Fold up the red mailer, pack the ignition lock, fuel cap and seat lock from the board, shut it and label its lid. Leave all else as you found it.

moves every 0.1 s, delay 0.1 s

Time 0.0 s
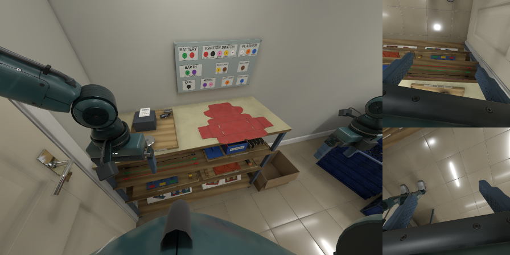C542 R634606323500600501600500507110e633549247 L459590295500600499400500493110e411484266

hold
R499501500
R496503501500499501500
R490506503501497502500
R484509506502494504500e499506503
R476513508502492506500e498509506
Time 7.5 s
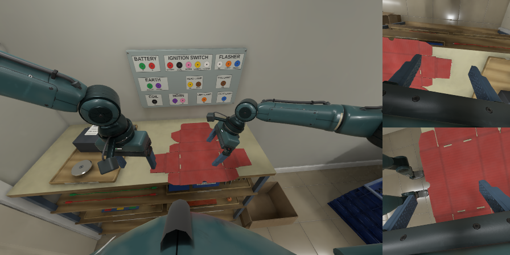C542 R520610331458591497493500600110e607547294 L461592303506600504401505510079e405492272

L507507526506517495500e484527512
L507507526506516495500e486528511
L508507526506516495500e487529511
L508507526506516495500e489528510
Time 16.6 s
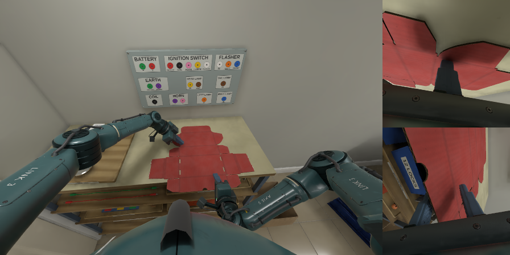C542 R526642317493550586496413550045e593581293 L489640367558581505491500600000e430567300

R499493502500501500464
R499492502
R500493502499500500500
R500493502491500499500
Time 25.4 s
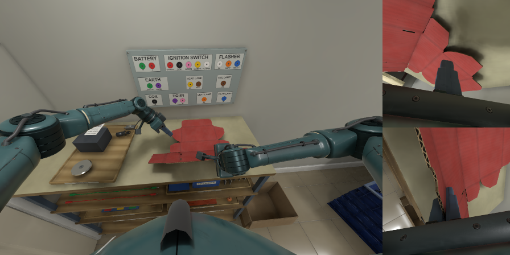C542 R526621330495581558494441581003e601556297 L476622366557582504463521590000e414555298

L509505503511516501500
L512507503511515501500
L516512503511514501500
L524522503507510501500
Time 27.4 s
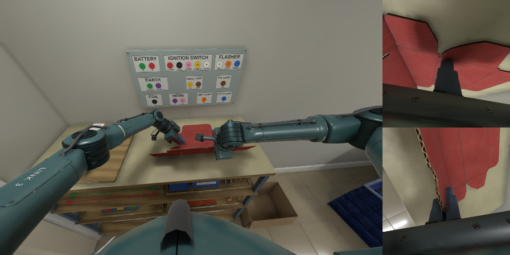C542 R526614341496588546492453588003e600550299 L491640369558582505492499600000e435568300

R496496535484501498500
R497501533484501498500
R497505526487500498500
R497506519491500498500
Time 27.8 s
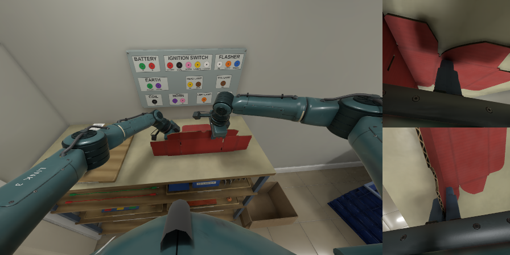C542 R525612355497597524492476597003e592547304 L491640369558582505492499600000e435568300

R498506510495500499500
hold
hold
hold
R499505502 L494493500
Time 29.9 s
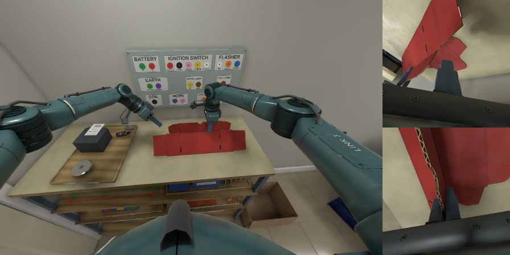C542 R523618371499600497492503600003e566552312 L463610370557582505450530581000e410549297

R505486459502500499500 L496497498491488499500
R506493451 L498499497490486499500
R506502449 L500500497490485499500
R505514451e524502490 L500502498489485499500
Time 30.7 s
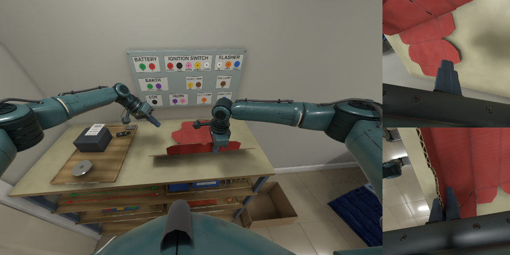C542 R525620337499600501492499600003e592551304 L461609368557582505425549544000e407547296

R502539487e496517499 L500501497490485499500
R501530493 L500502498490485499500
R501521496 L500502498489485499500
R501512498 L501502497489486499500
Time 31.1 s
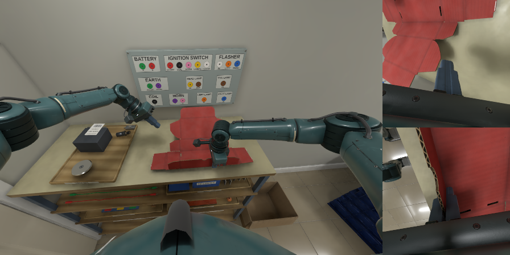C542 R526637331499600501492499600003e592558303 L461610367557582505419555518000e406546296

L500502497490486499500e499496500
L501503497493490499500
L501505497
L502507496499499500500
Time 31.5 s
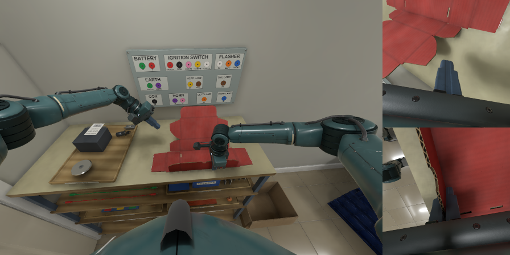C542 R526639330499600501493499600003e592559302 L461610366557582505418557495000e406544295

L502507495
L502506495
L502507495
L501506496
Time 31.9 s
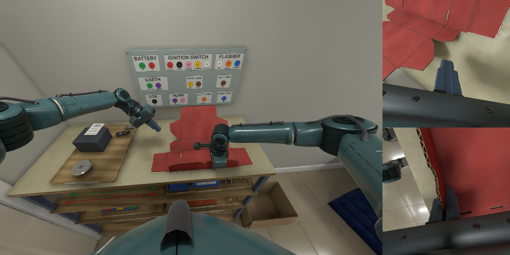C542 R526639330499600501493499600003e592559302 L462613364557582504418557493000e405545295

L501504497
L501503499
hold
L500500500
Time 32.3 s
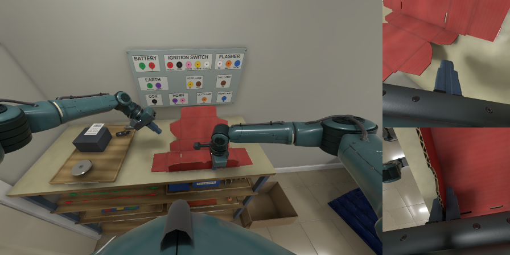C542 R526639330499600501493499600003e592559302 L463615363557582504418557493000e404546294

hold
L500500500
L502508501
L505519503
L510531504e517517508
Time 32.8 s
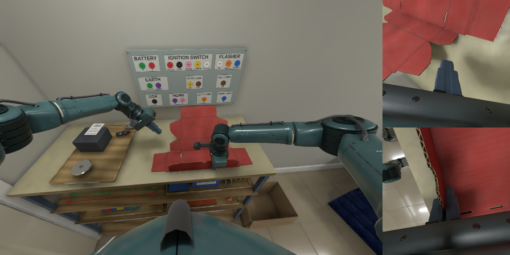C542 R526639330499600501493499600003e592559302 L463616363557582505418557493000e404547294

L514539506
L520537504
L527530500
L523517491
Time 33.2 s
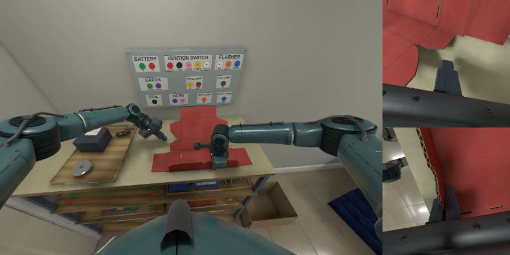C542 R526640330499600501492499600003e592560302 L469632364557582504418557493000e413557297

L513506479
L507498473e478485494
L509496470e481484495
L515495475e489487497
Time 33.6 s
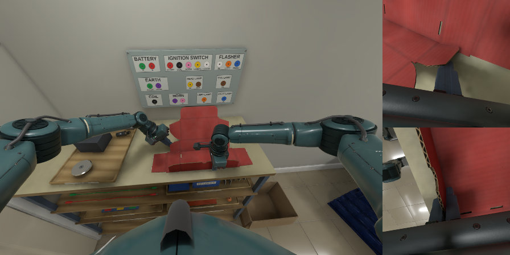C542 R526640330499600501492499600003e592559302 L476635357557582505418557494000e411556297

L521495481e499490501
L526497490e511493506
L529499498
L527501506
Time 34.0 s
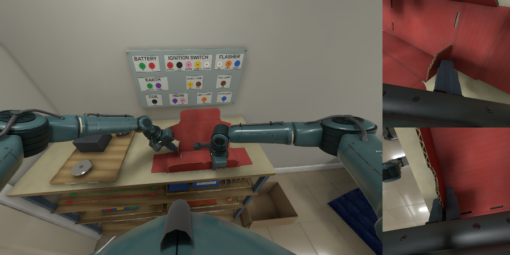C542 R526640330499600501492499600003e592559302 L485634349557582505418557494000e410551297

L526504510
L519505508
hold
L491496492500501502500
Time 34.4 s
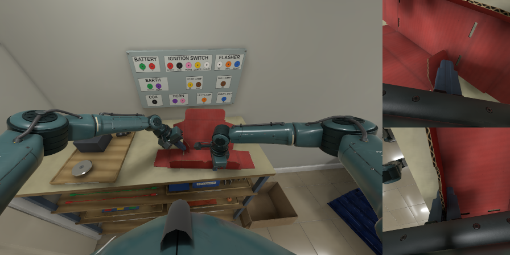C542 R527640330500600501495499600003e592560302 L493634352558582505419558493000e418554300

L472489478501502504500
L464485474501503508500e471465491
L466486477501504513500
L472489478501506516500e494464496
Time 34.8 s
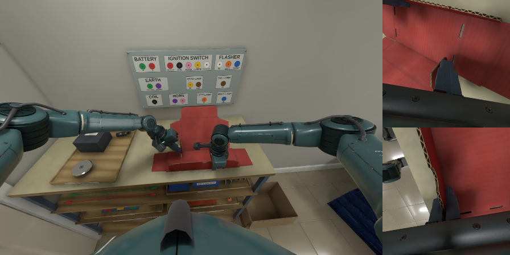C542 R526640330499600501493499600003e592560302 L485630345553585504415553496000e410545297

L477492476501508517500e496474496
L482495473501509517500e496483496
L487497471501509516500e497490497
L494500471501510515500e501496500
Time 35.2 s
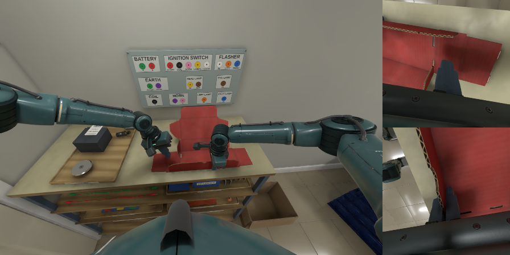C542 R526640330499600501492499600003e592559302 L475627334531595502405531507000e407533295

L499504471501511515500e508499504
L506510472501512515500e519499509
L514516475500512514500e527508513
L517515489499513510500e528514513
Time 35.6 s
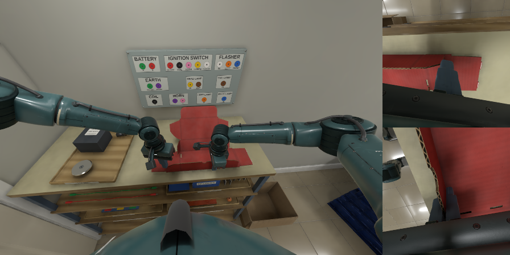C542 R526640330499600501493499600003e592559302 L474628322509600501403509523000e411532297

L514510505500514505500
L507504516500516501500
L500502519500517500500
L499500519500518500500
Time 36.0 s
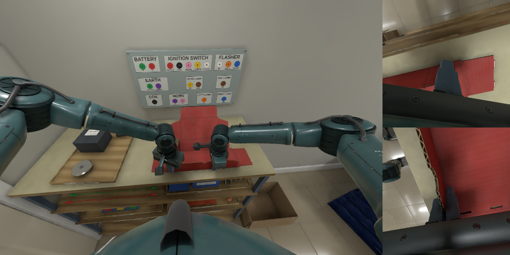C542 R526640330499600501492499600003e591560302 L479633322500600500410500543000e419537301

L501500520500518500500
L506500519500518500500
L510500517500518500500
L515499514500518500500
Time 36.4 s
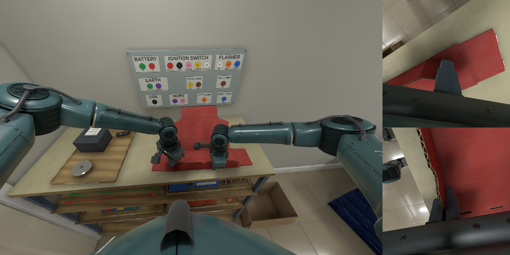C542 R526640330500600501493499600003e591560302 L480633330500600500425500566000e422540301

L517499511500518500500
L519500506501518500500e519502504
L520500501501518500500
L520500496500518500500
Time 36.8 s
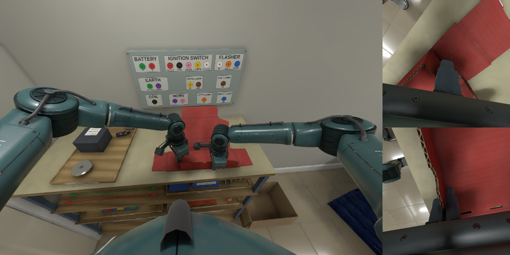C542 R526640330500600501493499600003e592559302 L487633335500600500445500584000e429542303

L518499493500518500500
L500497495502517501500
L475494500505515501500
L463493499510513502500e468479493
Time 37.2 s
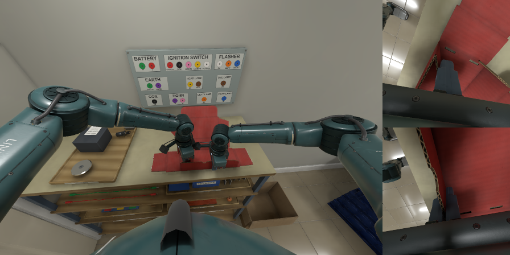C542 R526639330499600501492499600003e591559302 L492632333500600501469498595000e432542304

L467494492514510503500
L475497486517508503500
L479500483517506503500e476494492
L481502481518505503500e477508493
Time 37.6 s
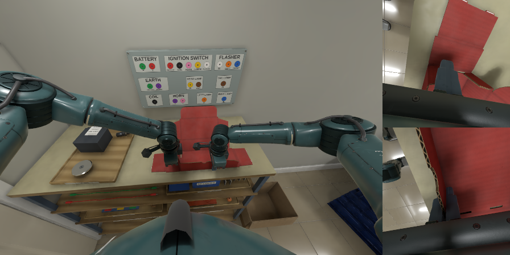C542 R526640330499600501492499600003e591560302 L479630330498598521486479597000e420533301

L483505479519503503500e478519494
L486506478519502503500e482527495
Re500501500 L487506478519502503500e485534494
L489505481517501502500e488536493
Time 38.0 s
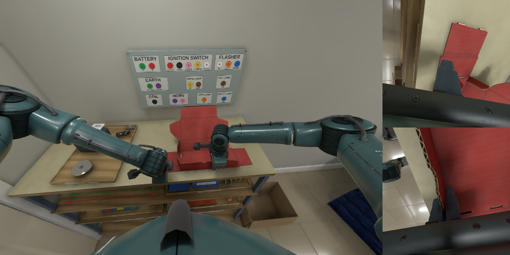C542 R526640330499600501492499600003e592559302 L471631321496588547492453588000e411540298

L491504484514501501500e490533492
L495502490509501501500e493522494
hold
hold
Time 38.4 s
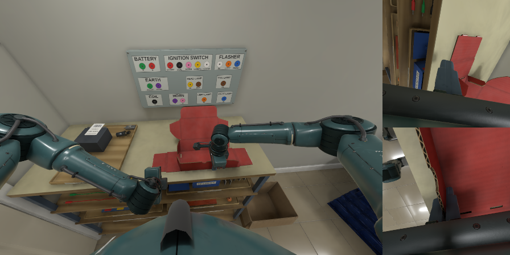C542 R526640330499600501492499600003e592560302 L468633314495577563494437577000e406553295

R500501500
L500501500
R500492502 L500504502
R500480504 L499509504e497509497
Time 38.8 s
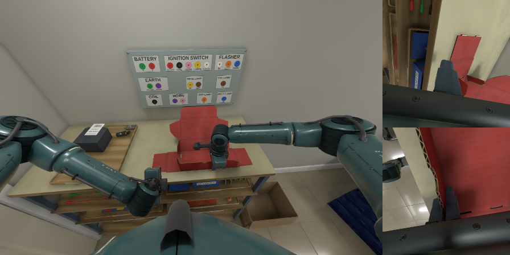C542 R526640330500600501492499600003e592560302 L467633314495576564494435576000e406554295

R500475505 L499512513e494514494
R500477505 L498512523e495510495
R500486503502500500500 L498508527
R500499500505500500500 L498504526
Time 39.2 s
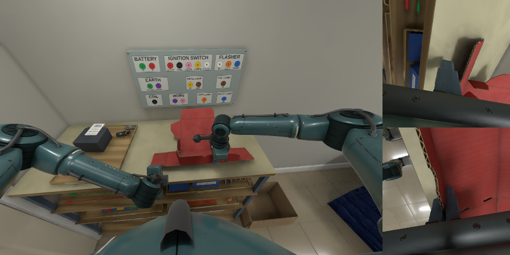C542 R526631332499600501493499600003e593555303 L467637319495576564494435576000e405558293

R500509498510500500500 L498501517
R500514497515500501500 L499499507
R501515497517500501500 L500499501
R501515497517500501500
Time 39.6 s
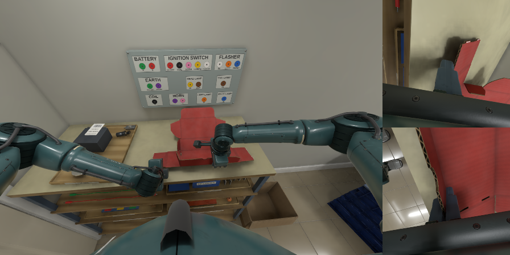C542 R526634332498598519493481598003e595556301 L466638327495576564494435576000e405557293

R500515497517500501500 L500500500500499500500
R500515496517499501500
R500511496513499501500 L505494501500500500500
R500507497507498500500e499505499 L511487502
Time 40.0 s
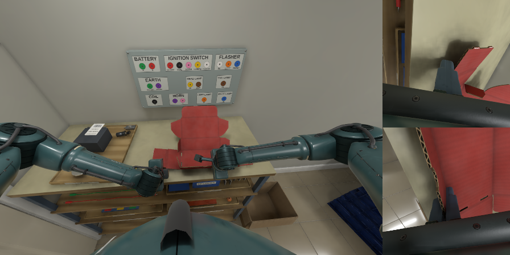C542 R526639330496590543495456590003e597562298 L467638326495577564494436577000e405557293

R500504498 L518483502
L523483502
R500504498499497500500 L526486503e521494511
L528489504
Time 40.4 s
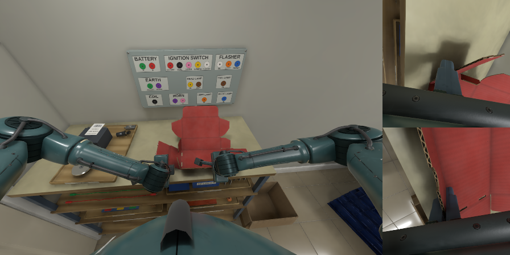C542 R526639330497588548496452588003e597563298 L474631327494577564494436576000e409555296

L530495504
L529499503
L527500502
L525501502
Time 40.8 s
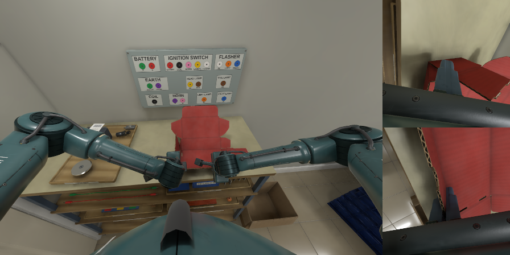C542 R526639330496587549495451587003e598563298 L484629328495576564494436576000e419555300

L518501502
R500505498498499499500
L492497493
R500505498497499498500 L475493482499501498500e472489494
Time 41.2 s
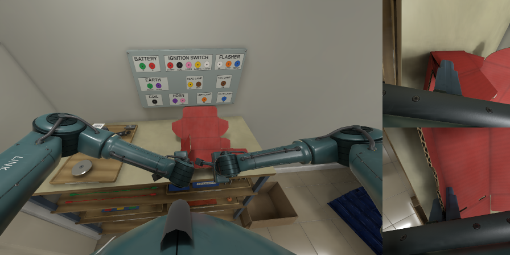C542 R526639330495587549495451587003e598563298 L490629328494576564494436576000e425557301

R500505499491499498500 L473489476496500499500
R501504499485499498500 L488485477492500499500
R501503499482499498500 L501484481489500499500
R501502499481500497500 L505484485488500499500
